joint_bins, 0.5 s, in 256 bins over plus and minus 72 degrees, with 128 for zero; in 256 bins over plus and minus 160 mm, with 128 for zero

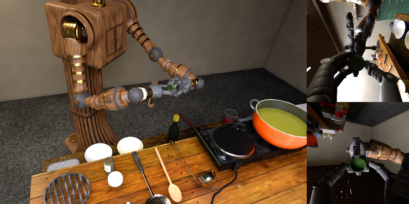R joints 8 18 110 -96 65 26, 571 -115 203, 46 88 -16, -89 43 -16, 55, tips 0 -37 145, 23 103 129, 0 36 147, -23 101 130. L joints 50 -11 30 -91 109 74, 581 -97 196, -45 -88 16, 7 -22 -97, 34, tips 0 22 144, 23 -17 146, 0 -30 146, -23 -16 145. Torso joints 934. Camera 856 -1101 844, -29 76 -59, 91 41 8

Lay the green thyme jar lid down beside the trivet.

127 128 129 128 128 128 43 128 148 123 128 124 130 128 100 119 128 125 130 126 128 132 128 128 130 40 128 128 128 128 128 128 128 128 128 128 128 128 128
